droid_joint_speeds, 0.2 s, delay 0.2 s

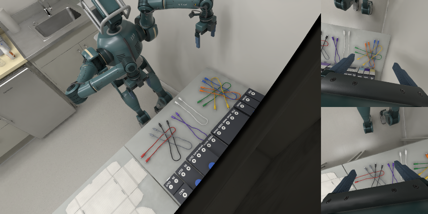R joints 107 38 -87 110 -72 98 -106, 397 -124 269, 0 0 -100, 0 100 0, 110. L joints 146 -17 136 80 35 85 143, 478 322 372, 0 0 -100, 0 100 0, 110. Torso joints 337. Base. Camera 1047 -339 1039, -51 23 -82, 64 75 -19

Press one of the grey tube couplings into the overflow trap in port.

[-0.02, -0.01, -0.01, -0.05, -0.01, 0.00, -0.04, 0.00, -0.05, 0.02, 0.01, -0.06, 0.00, 0.01, 0.03, 0.00, 0.000, 0.044, -0.009, 0.02]
